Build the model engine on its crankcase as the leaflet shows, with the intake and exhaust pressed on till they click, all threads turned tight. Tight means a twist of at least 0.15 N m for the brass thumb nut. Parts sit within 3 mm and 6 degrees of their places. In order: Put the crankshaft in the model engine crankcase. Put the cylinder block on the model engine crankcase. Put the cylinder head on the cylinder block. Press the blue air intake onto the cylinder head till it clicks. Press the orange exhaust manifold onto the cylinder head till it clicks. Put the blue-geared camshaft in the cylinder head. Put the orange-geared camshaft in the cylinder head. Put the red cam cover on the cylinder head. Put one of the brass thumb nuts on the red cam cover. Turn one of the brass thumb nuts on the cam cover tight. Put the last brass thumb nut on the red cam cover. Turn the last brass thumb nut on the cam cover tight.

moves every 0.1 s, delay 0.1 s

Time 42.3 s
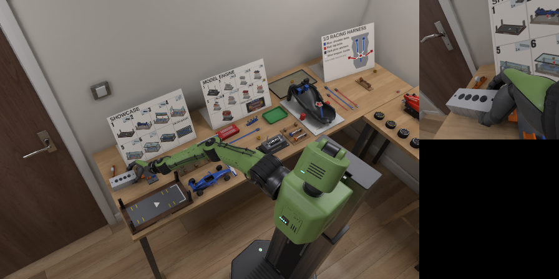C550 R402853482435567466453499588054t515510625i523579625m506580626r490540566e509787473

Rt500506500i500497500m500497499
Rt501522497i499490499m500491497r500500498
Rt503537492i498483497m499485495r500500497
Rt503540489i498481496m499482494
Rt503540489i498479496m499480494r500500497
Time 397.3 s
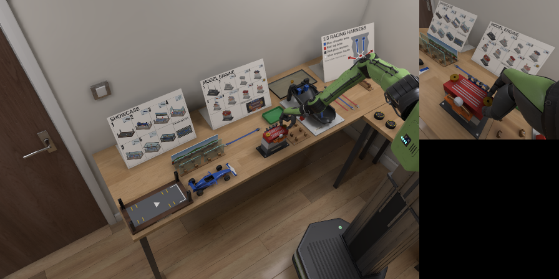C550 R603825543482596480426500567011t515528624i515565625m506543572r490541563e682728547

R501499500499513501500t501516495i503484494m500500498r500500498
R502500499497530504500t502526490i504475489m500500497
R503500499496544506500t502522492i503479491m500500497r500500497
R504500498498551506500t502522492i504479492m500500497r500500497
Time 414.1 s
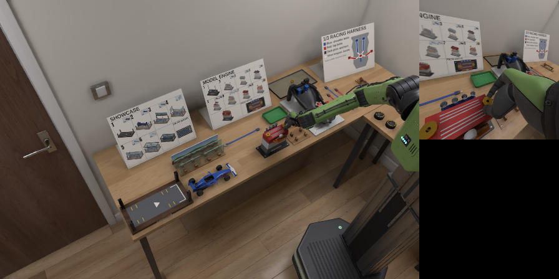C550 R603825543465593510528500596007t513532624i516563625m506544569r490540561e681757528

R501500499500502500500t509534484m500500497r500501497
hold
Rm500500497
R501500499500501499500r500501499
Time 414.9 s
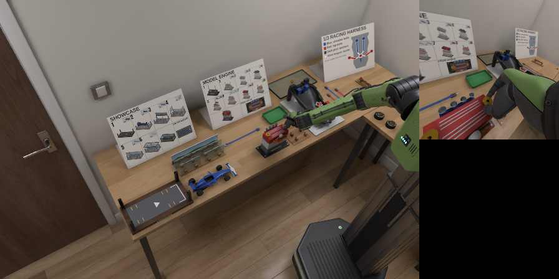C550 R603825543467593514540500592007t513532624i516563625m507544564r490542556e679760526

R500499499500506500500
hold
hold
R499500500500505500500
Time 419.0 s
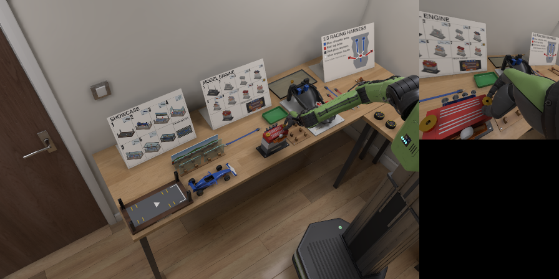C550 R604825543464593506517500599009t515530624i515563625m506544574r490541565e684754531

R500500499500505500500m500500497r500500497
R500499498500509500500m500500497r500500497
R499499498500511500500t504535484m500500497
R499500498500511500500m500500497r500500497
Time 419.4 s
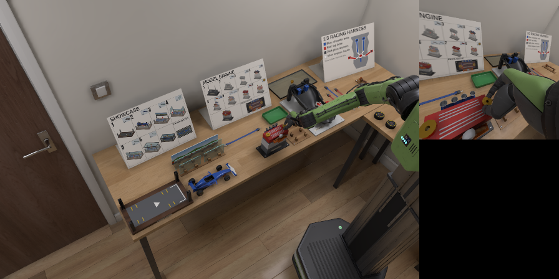C550 R603825543465593509526500597008t514531624i516562625m506544570r490541561e682756529

R500500498500511500500
R500500498500510500500t507534484m500500497r500501497
R500500499500506500500
Rt509533485m500500497r500501498
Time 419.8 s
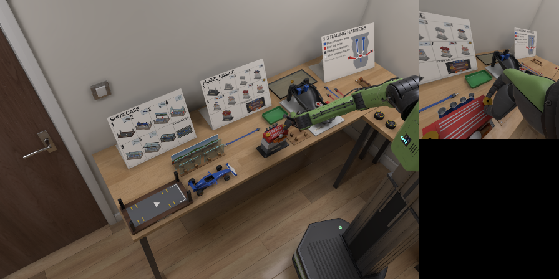C550 R603825543467593514540500592007t511532623i517562625m506544567r490541558e679760526

R501500499500501500500
Rt511533485m500500497r499501499
Rt508526490i504472488m500500498r500501499
Rt503509498i501490497m500500501r501500500
Rt499499500i500501500r501499501
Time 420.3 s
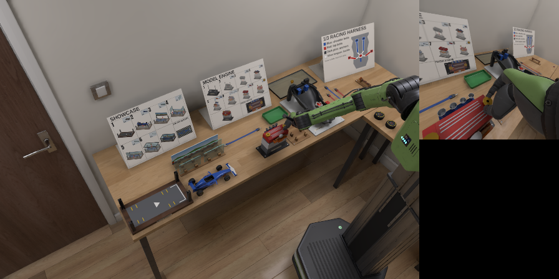C550 R603825543467593515541500591007t512531623i516563626m506544563r490543556e678760525

Rt500498500i501502500r500499501
Rt500497500i500502500
R501500500t500496500i500503500
Rt502493500i499504499m500499504r500499504
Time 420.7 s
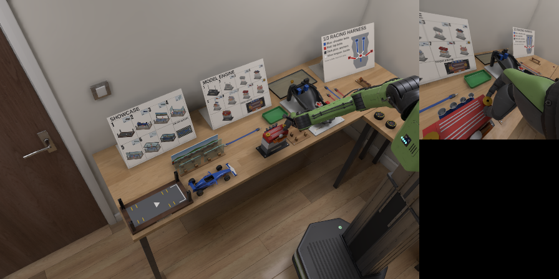C550 R603825543467593515541500591011t512529623i517566626m506544565r490542557e678761525

Rt503493501m500500506r500499505
Rt503495501m500500506r500499506
Rt502500501i499500500m500500505r500500505
R500499500500499500500r500500504
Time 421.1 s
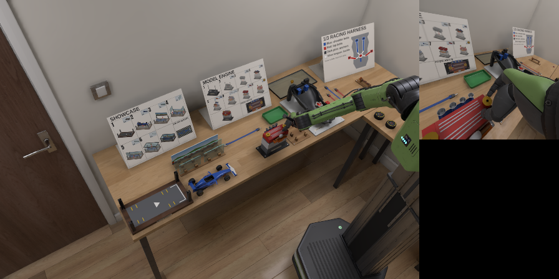C550 R603825543467593515541500591020t514522624i516570625m506544571r490540563e679760525

R500499500500493500500m500500502
R500500501500486500500
R501500502500484500500m500500501
R501500501500485500500
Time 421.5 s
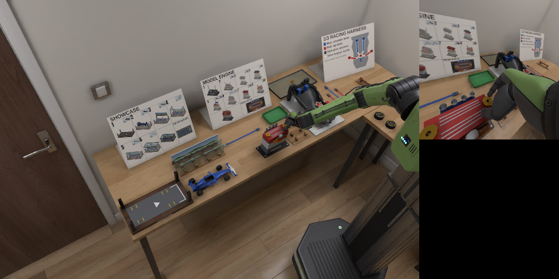C550 R603825543465593510529500596018t515524625i515570625m506543573r490540566e681758528

R500500500500490500500
hold
hold
hold
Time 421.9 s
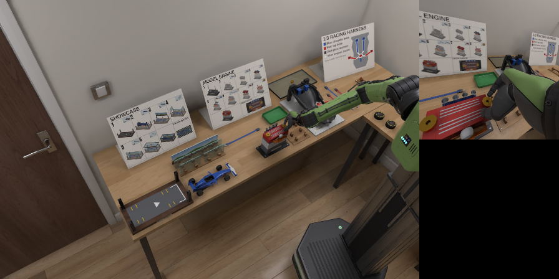C550 R603825543464593506517500599018t515524625i515570625m506543574r490540566e684754531

hold
hold
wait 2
Rt500505500i500497500
Rt500506500i500496500
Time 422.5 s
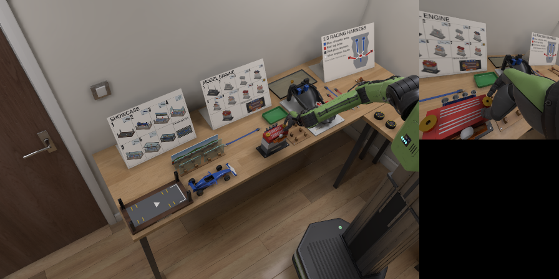C550 R603825543464593506517500598018t515524625i515570625m506543574r490540566e684755531

Ri500496500
Rt500505500i500496500
Rt500500499i500496500
Ri500496500
Rt501508498i501493498
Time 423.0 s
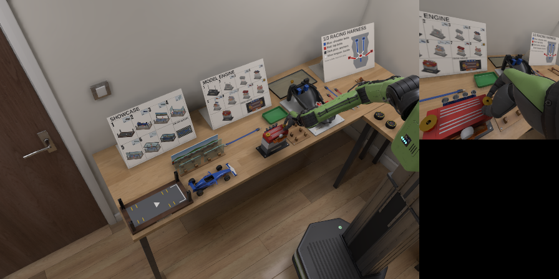C550 R603825543464593506517500598010t515529624i515565626m506543574r490540566e684755531

Rt502523493i503480493m500500498r500500498
Rt504535486i506469485m500500497r500500497
Rt504537483i506467483m500500497
R500500500500501500500i507466483m500500497r500500497
R500499499500505500500m500500497r500500497
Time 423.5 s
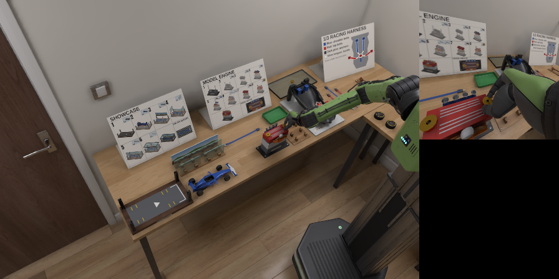C550 R603825543464593506517500598007t515531624i515563625m506543571r490541563e684755531

R500499499500509500500m500500497
R500500499500511500500t505536483m500500497r500500497
R500500499500511500500
R501500499500507500500m500500497r500501497
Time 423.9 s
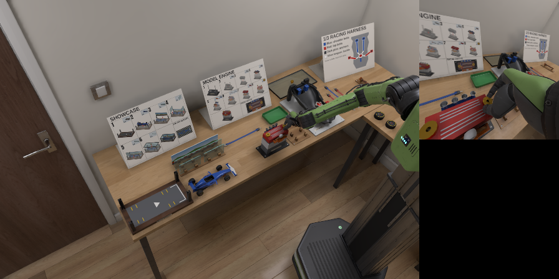C550 R603825543465593510528500596007t513532624i515563625m506544568r490541560e682757528

hold
Rt508535483i506466483m500500497
Rm500501498r499501499
R501500500500501500500
R501500500500504500500
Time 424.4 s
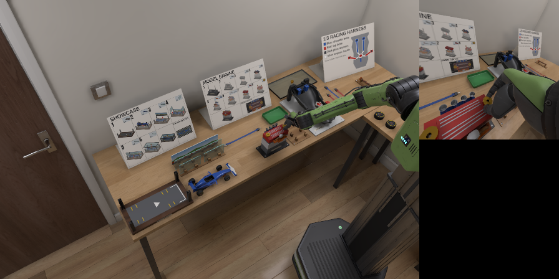C550 R603825543466593512534500594006t513532624i516563625m506544564r490542557e680759527

R501499499500508500500
R501500499500511500500
R501500499500510500500t509535483m500501499r500501499
R501500499500506499500
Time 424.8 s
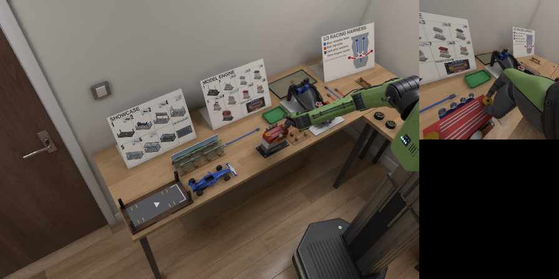C550 R603825543467593515543501590006t511533623i517563625m506545563r489542556e678761525

Rt511534484i505466483
R502500500500501500500
hold
Rt512535483
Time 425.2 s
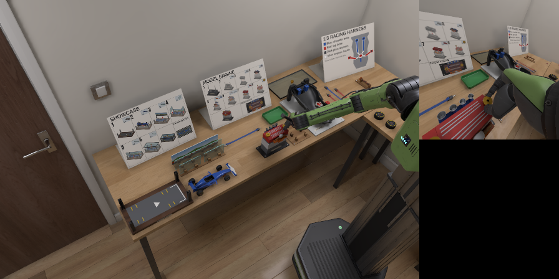C550 R603825543468593517548500588007t511533623i516564625m506546562r489543556e677762524

R502500500500501500500
R502500500500505500500
R501500499500509500500t513535483
R501500499500511500500
R501500499500511500500
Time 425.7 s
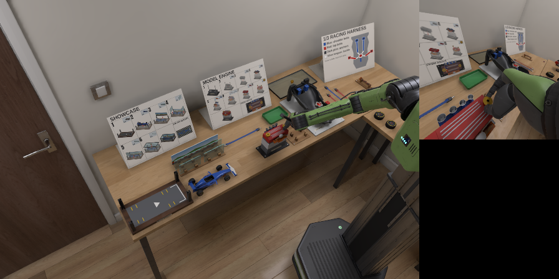C550 R603825543469593519553500585007t511533623i516564625m506546562r489543556e675763522

hold
hold
R498499502500501501500t510527489i505474489
Rt503510497i501491497
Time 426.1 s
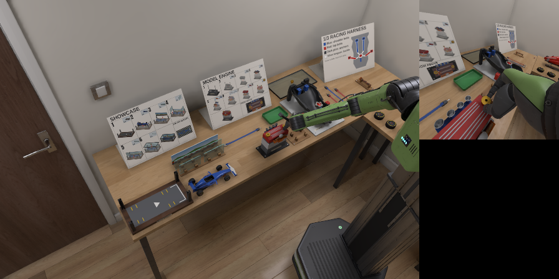C550 R604825542471593522561500579006t513533623i515563625m506545562r489543556e673764521

Rt500499500i500501500
Rt500498500i500502500
R499500501500500500500t501497500i500503500
Rt501497500i500504500
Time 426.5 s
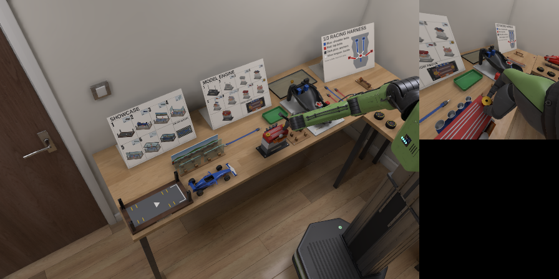C550 R604825543471593523561500579010t512530624i515565625m506545562r489543556e673764521

Rt503493500i500505500m500499505r500498504
Rt503493500i500503500m500499506r501497506
R500500500500499500500t502496500i500501500m500500506r501498507
R500500500500493500500m500500506r500499506
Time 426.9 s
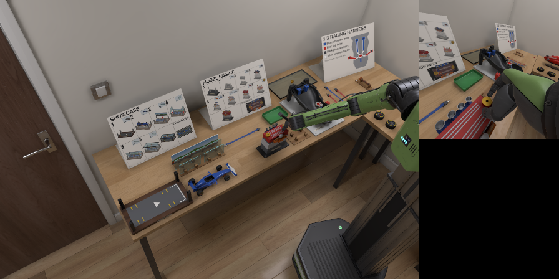C550 R604825543471593523561500579018t514524624i515570625m506544566r490541559e673764521

R500499501500485500500t500501500m500500502r500500504
R501499502500477500500t500501501m500500502r500500503
R501500502500473500500m500500502
R501500501500476500500
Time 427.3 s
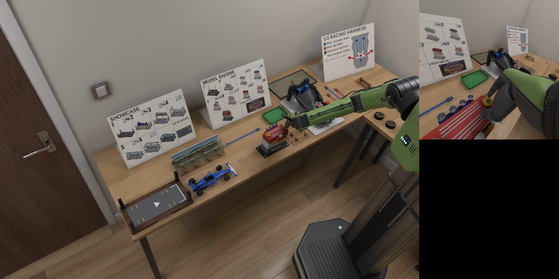C550 R603825543467593516544500590019t515523624i515570625m507544571r490540565e678761525

R501500500500482500500
R500500499500490500500m500500502
hold
hold
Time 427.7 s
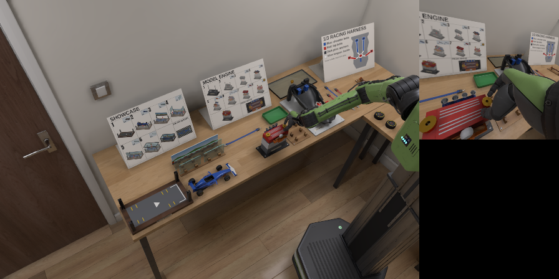C550 R604825543464593506517500598018t515524625i515570625m507544573r490540566e684754531

R500500500m500499501
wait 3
Rt500505500i500497500
R500500500t500506500i500496500
Rt500506500i500496500
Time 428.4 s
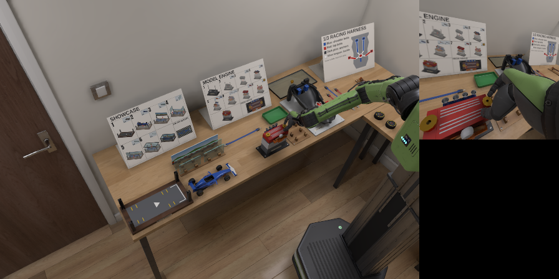C550 R603825543464593506517500598017t515525625i515569625m507543575r490540566e684754531

Rt500505500i500496500
Rt500500499i500496500
Ri500495500
Rt501509497i501493498m500500499
Rt502524493i503480493m500500497r500500497
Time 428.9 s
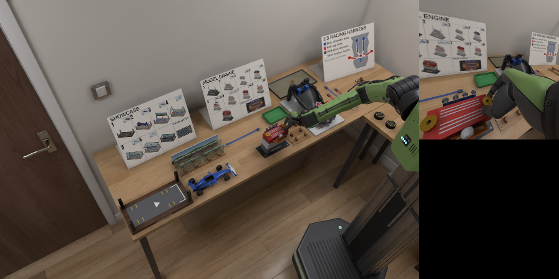C550 R603825543464593506517500598010t515529624i515564626m507543575r490540566e684754531

Rt504536485i506469485
Rt505538483i507467483m500500497r500500497
R500500500500501500500i507466483m500500497r500500497
R500500500500505500500m500500497
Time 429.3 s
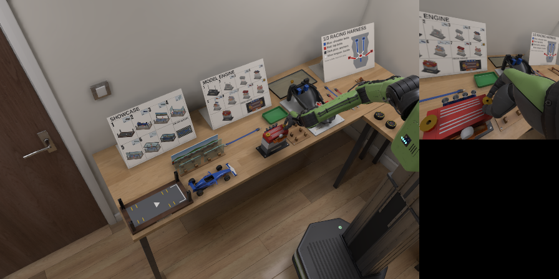C550 R603825543464593506517500598007t515532624i515563625m507543571r490540563e684754531

R500500499500509500500m500500497r500500497
R500500499500511500500t505537482m500500497r500500497
R500500499500511499500
Rm500500497r500501497
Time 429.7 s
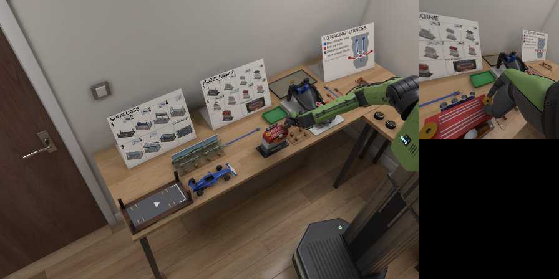C550 R603825543465593511530500595006t513532624i515563625m507543567r490541559e682757529

R501500500500502500500
Rm500500497
R501500500t508536483m500501498r500501499
R501500500500501500500
R501500500500505500500
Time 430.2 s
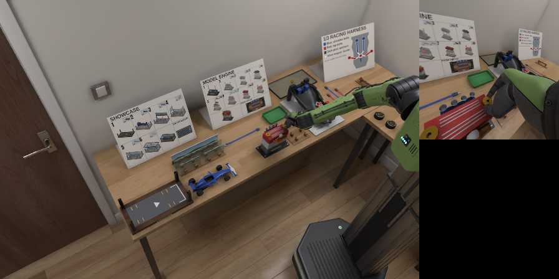C550 R603825543466593512534500594006t512532624i516563625m507544564r490542556e680759527

R501500499500509499500
R501500499500510499500
R501500499500510500500t510536483m500501499r500501500
R501500499500507500500
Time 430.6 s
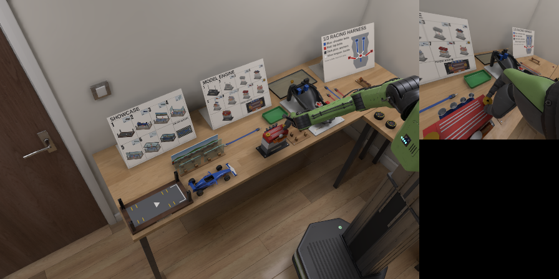C550 R603825543467593515543500590006t511533624i516564625m507544563r490542556e678761525

hold
hold
R501500500500504500500
R501500499500509500500
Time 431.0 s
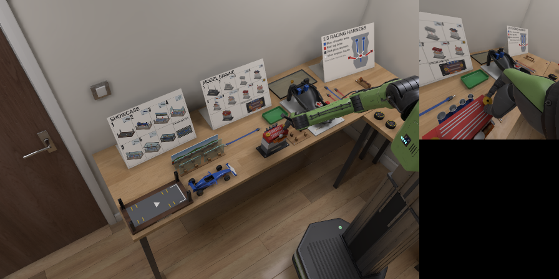C550 R603825543468593517548500588007t512533624i516564625m507545562r490543556e676762524

R501500499500511500500t512536483
R501500499500510500500
R501500499500507500500
hold
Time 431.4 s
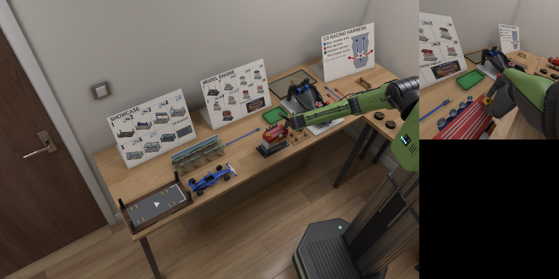C550 R603825543470593522559500581007t511533624i516564625m507545562r490543556e673764521

R501500500
hold
Rt508528489i505474489
Rt503510497i502491497
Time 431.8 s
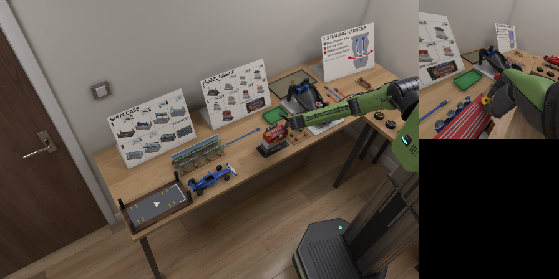C550 R604825542471593522561500579006t514533624i515563625m507545562r490543556e673764520

Rt500499500i500501500
Rt500498500i500502500
Rt500497500i500503500
Rt501497500i500504500
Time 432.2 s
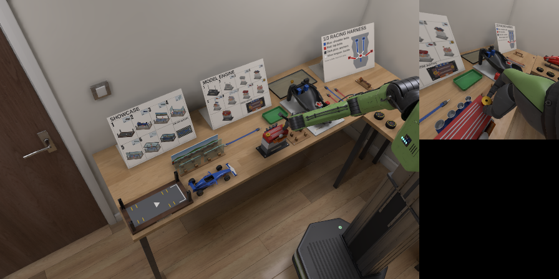C550 R604825542471593523562500579010t513530624i515565625m507545562r490543556e673764520

Rt502493500i500506500m500499505r500498504
Rt502493500i500503500m500498507r500499505
Rm499499508r500499505
Rt501499500i500499500m499500506r500499505
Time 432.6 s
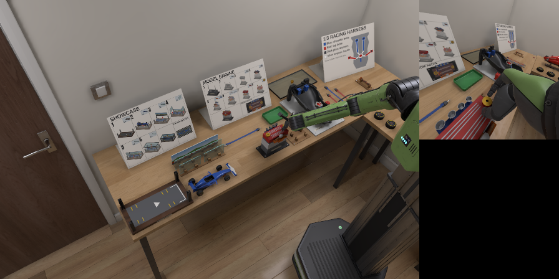C550 R603825543471593523562500579018t514524624i515571625m507544567r490542559e672764520

R500500500500499500500t500501500m499500505r500499505
R500499500500493500500m500500502r500499504
R501499501500485500500m500500502
R501500502500477500500
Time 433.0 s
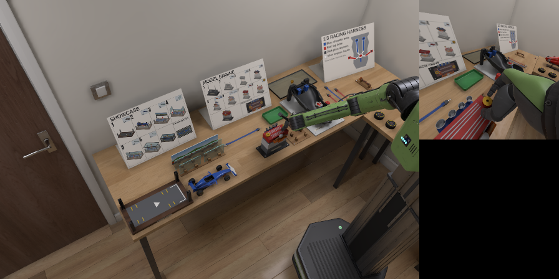C550 R603825543470593521558500581019t515523624i515570625m506543573r490541565e674764521

R501500502500472500500
R501500501500475500500
R501500500500482501500
R500500499500491501500
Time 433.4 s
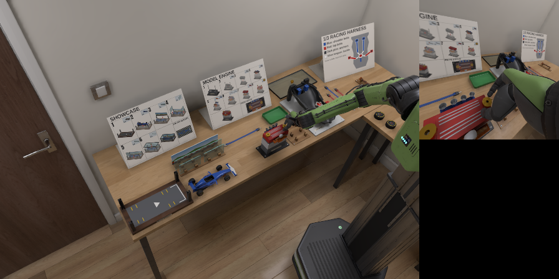C550 R604825543465593509525500597018t515524624i515570625m506543574r490540566e682757529

R499500499500497500500
hold
R500500500
hold
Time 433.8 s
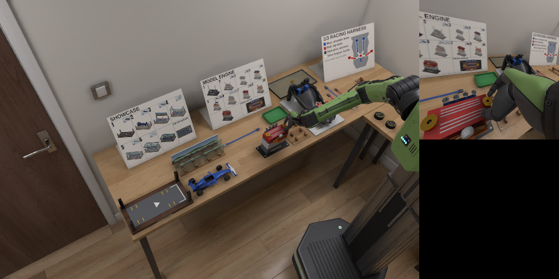C550 R603825543464593506517500599018t515524624i515570625m506543574r490540566e684754531

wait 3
Rt500503500i500496500
Rt500504500
Ri500495500
Rt500503500i500495500
Rt500503500i500495500
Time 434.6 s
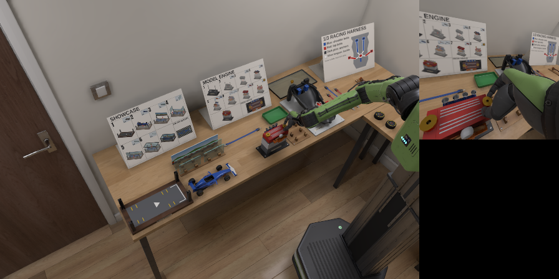C550 R603825543464593506517500599013t515527624i515566625m506543574r490540566e684754531

Rt500503500i499500500
Rt500499500i500498499
Rt501512496i502485495m500500499r500500499
Rt502526491i505471489m500500497r500500497
Rt504535484i507464482
Rm500500497r500500497
R499500499500504500500t504535484m500500497r500500497
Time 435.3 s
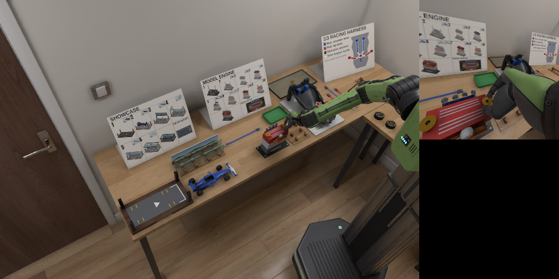C550 R604825543464593506517500598008t515530624i516562625m506544572r490541563e684754531

R499500499500509500500m500500497
R499500499500511500500m500500497r500500497
R499500499500512500500
R499500499500512500500t508533485i506465482m500500497r500501497
